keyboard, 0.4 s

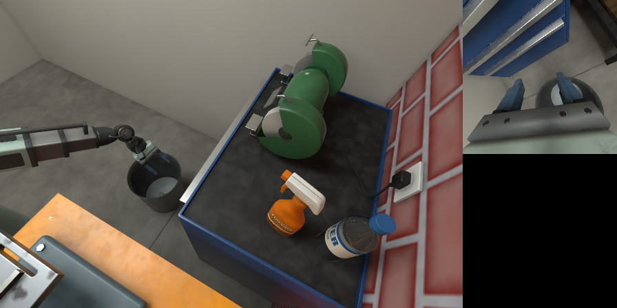R -270 909 493, 54 82 -22, -66 25 -70, 66. Camera 1488, 5 85 53, 100 -6 0

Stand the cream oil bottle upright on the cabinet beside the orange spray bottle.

> a40 f83 w28 k5 e12 j3
